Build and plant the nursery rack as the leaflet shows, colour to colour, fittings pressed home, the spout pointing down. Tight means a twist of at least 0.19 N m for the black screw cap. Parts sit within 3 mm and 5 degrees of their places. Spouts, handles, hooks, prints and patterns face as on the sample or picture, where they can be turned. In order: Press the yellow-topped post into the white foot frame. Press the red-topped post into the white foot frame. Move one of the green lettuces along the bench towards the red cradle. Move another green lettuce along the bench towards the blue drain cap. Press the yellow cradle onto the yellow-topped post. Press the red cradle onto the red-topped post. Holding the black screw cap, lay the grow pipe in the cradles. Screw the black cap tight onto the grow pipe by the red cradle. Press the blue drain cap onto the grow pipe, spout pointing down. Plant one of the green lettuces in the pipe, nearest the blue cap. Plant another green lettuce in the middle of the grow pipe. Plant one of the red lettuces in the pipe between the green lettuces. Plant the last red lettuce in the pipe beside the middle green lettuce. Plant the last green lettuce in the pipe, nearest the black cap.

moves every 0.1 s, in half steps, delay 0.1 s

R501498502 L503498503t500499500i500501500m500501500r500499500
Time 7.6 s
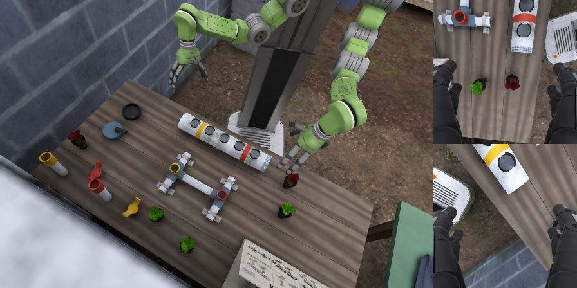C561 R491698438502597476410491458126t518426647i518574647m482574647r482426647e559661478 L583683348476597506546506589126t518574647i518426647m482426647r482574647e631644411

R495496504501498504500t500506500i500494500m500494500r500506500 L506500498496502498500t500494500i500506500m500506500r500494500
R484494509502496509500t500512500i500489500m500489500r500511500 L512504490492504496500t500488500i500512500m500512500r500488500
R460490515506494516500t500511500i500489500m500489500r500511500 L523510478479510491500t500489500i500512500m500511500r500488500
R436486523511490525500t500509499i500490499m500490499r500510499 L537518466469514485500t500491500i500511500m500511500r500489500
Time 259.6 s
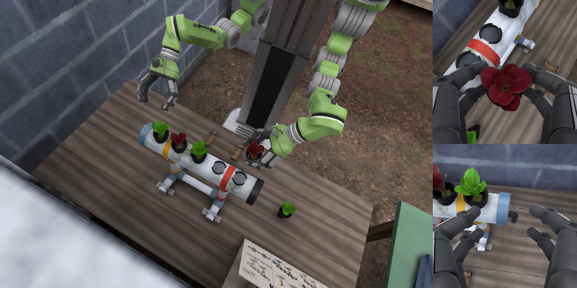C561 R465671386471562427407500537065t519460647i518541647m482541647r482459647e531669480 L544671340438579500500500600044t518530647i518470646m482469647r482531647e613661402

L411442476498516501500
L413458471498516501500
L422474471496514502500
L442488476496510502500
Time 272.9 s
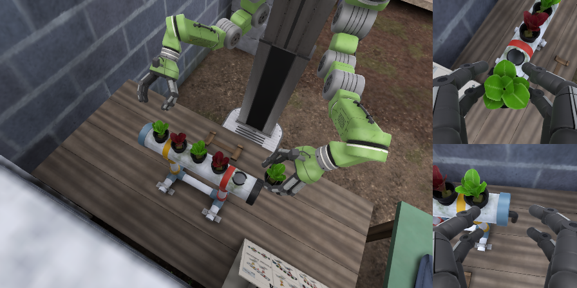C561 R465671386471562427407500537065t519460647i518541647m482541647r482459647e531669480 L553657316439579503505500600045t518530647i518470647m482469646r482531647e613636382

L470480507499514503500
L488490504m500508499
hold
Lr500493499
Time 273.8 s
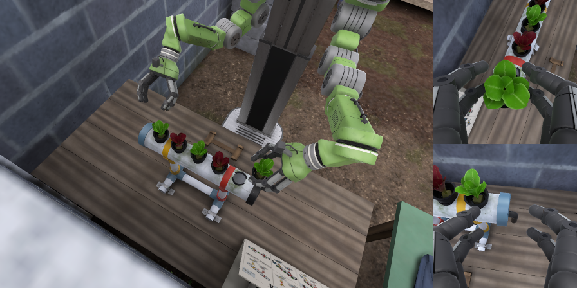C561 R465671386471562427407500537065t519460647i518541647m482541647r482459647e531669480 L545653316439579509516501599045t518530647i518470647m482469647r482531647e609629379

Lr500492498
Lm500509498
hold
Lr500492499
L499500507
L494506510m500509498
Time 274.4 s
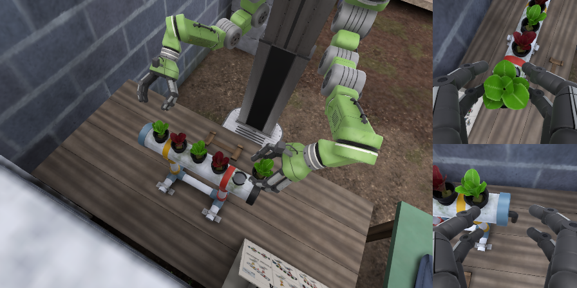C561 R465671386471562427407500537065t519460647i518541647m482541647r482459647e531669480 L545653317439579509516501599045t518530647i518470647m482469647r482531646e609629379

L483512515
L473518521r500491498
L467520524502500499500
L466524525r500490498
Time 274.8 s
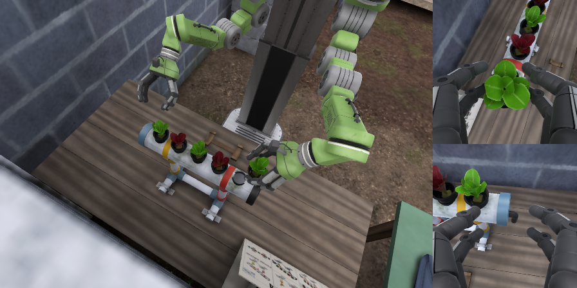C561 R465671386471562427407500537065t519460647i518541647m482541647r482459647e531669480 L542655319439579509516501599045t518530647i518470647m482469646r482531647e607632381

L471526522m500509498
L480532517
L488528511
L497522506
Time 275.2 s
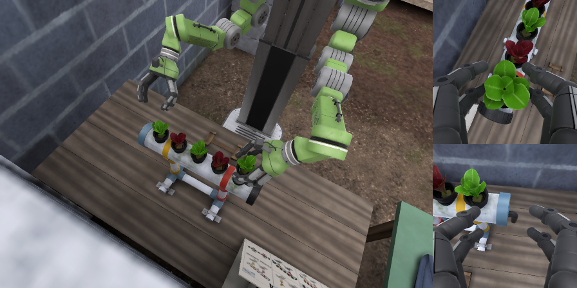C561 R465671386471562427407500537065t519460647i518541647m482541647r482459647e531669480 L535661323439579510516500599045t518530647i518470647m482469646r482531647e604637383

L502518504m500510498
L503516501r500490498
L503520501
L504528503
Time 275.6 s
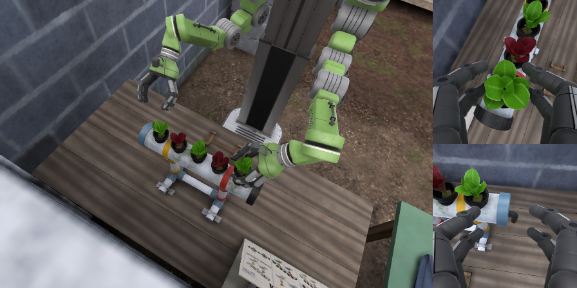C561 R465671386471562427407500537065t519460647i518541647m482541647r482459647e531669480 L534666323439579510516500599045t518530647i518470647m482469647r482531647e604640384

L504532503r500489498
L503528501
L503524501
L504518503
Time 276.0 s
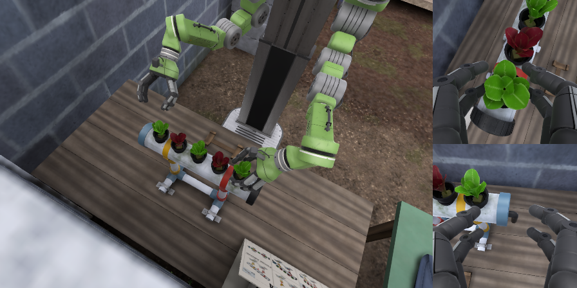C561 R465671386471562427407500537065t519460647i518541647m482541647r482459647e531669480 L535672323439579510516500599045t518530647i518470647m482469647r482531647e604644384

L502512504
L502506504
L501504502t500506500i500494500m500504499r500495499
Lt500508500i500492500m500501499r500498499
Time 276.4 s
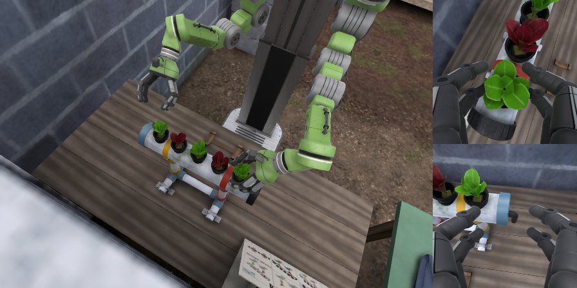C561 R465671386471562427407500537065t519460647i518541647m482541647r482459647e531669480 L535675323439579510516500599045t518530647i518470647m482469647r482531647e604646385

Lm500499500r500500499
Lm500499500r500501499
Lm500498500r500502500
Lm500498500r500503500
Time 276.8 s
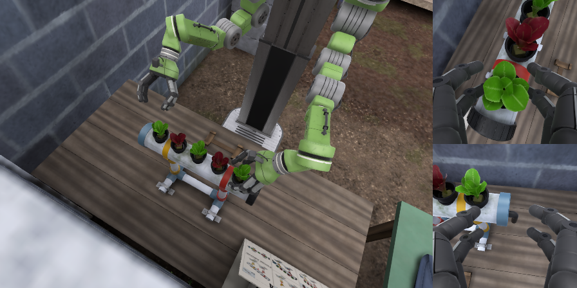C561 R465671386471562427407500537065t519460647i518541647m482541647r482459647e531669480 L535676323439579510516500599059t518538647i518463647m482467646r482532646e604646385

Lm500496500r500504500
Lm500496500r500504500
Lr500504501
hold
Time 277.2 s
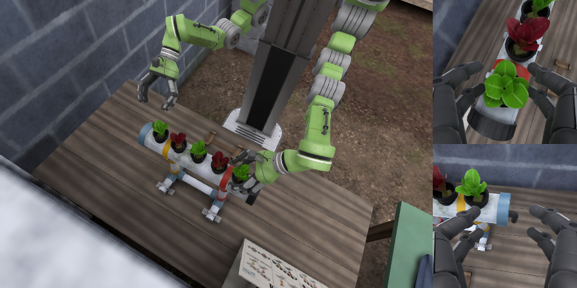C561 R465671386471562427407500537065t519460647i518541647m482541647r482459647e531669480 L535676323439579510516500599060t518538647i518462647m482464646r482536646e604646385

hold
hold
hold
L513490502t500503500i500497500m500496500r500503500
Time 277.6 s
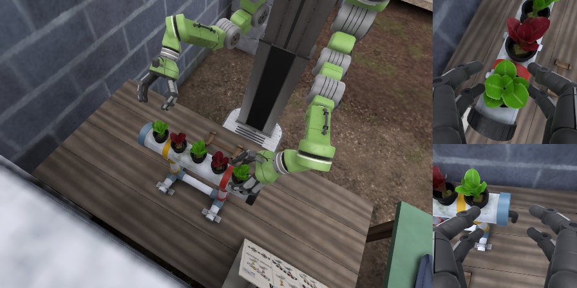C561 R465671386471562427407500537065t519460647i518541647m482541647r482459647e531669480 L535676323439579510516500599060t518538647i518462647m482463646r482538647e604646385

L527482500
L547466496m500497500e520490492
L565456491e528484488
L582454480500494500500
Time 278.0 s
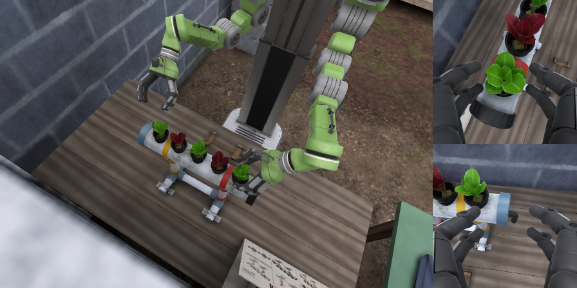C561 R465671386471562427407500537065t519460647i518541647m482541647r482459647e531669480 L540672322439579510516500599065t518541647i518460647m482459646r482541647e607645384

L593460470499490498500
L599470460501486497500
L597478456502482499500
L590482456500480500500
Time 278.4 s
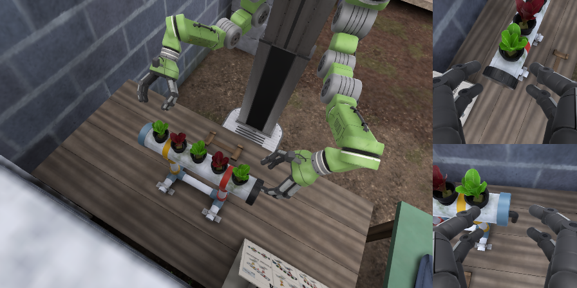C561 R465671386471562427407500537065t519460647i518541647m482541647r482459647e531669480 L558664316439579506510500600065t518541647i518460646m482459646r482541647e616641382

L579484461500484500500
L559488474500488500500
L536492486500492500500
L516496496
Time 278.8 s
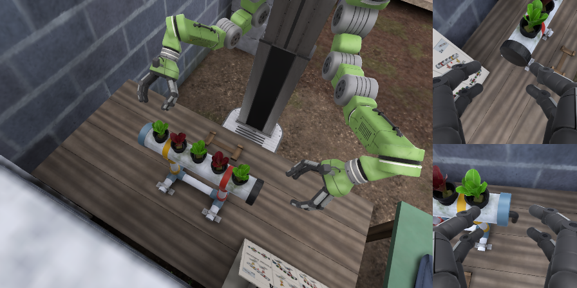C561 R465671385471562427407500537065t519460647i518541647m482541647r482459647e531669480 L573662308439579500499499600065t518541647i518460646m482459646r482541647e624638380

hold
hold
hold
hold
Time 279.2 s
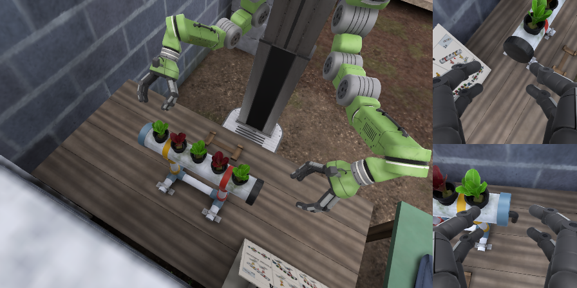C561 R465671386471562427407500537065t519460647i518541647m482541647r482459647e531669480 L576661306439579498496499600065t518541647i518460646m482459646r482541647e625638380

hold
R498496510500502500500
R494492519500504500500e496508500
R487488536500506500500
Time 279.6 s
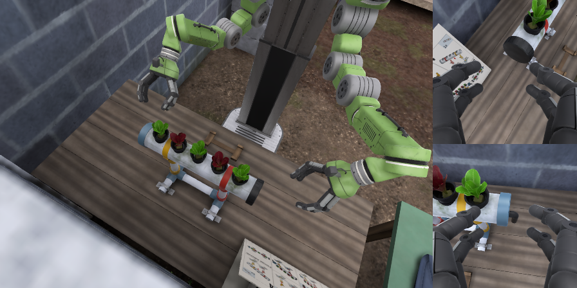C561 R465671386470562427407500538065t519460647i518541647m482541647r482459647e531669480 L576661306439579498496500600065t518541647i518460646m482459646r482541647e625638380

R480484549500508500500
R477480555500510500500
R479482554500510500500
R484488542500508500500
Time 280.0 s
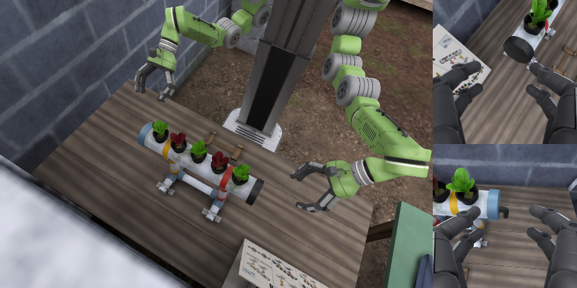C561 R461668395466562429410500543065t519460647i518541647m482541647r482459647e531670483 L576661306439579498496499600065t518541647i518460646m482459646r482541647e625638379

R489492526
R496496513500502500500
hold
hold
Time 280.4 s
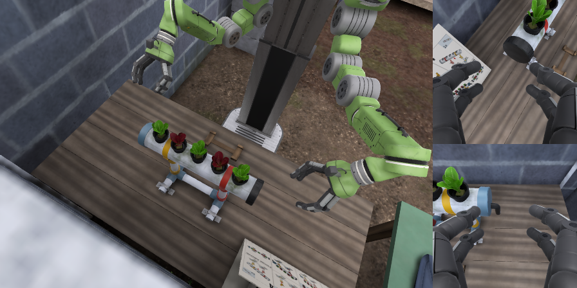C561 R459666401464562430411500546065t519460647i518541647m482541647r482459647e531671485 L576661306439579498496500600065t518541647i518460646m482459646r482541647e625638379

hold
hold
hold
hold
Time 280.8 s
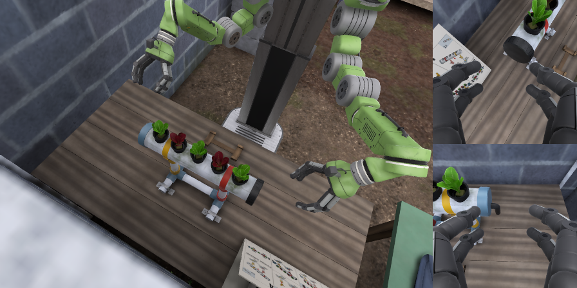C561 R459666401464562430411500546065t519460647i518541647m482541647r482459647e531671485 L576661306439579498496500600065t518541647i518460646m482459646r482541647e625638379

hold
hold
hold
hold
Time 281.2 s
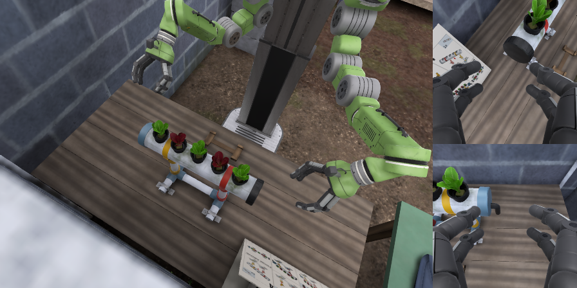C561 R459666401464562430411500546065t519460647i518541647m482541647r482459647e531671485 L576661306439579498496500600065t518541647i518460646m482459646r482541647e625638379

hold
hold
hold
hold
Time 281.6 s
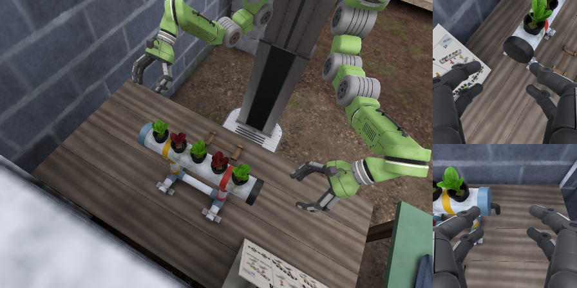C561 R459666401464562430411500546065t519460647i518541647m482541647r482459647e531671485 L576661306439579498496500600065t518541647i518460646m482459646r482541647e625638379

hold
hold
hold
hold
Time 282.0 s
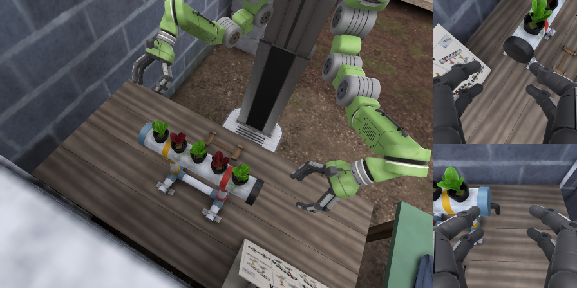C561 R459666401464562430411500546065t519460647i518541647m482541647r482459647e531671485 L576661306439579498496500600065t518541647i518460646m482459646r482541647e625638379

done
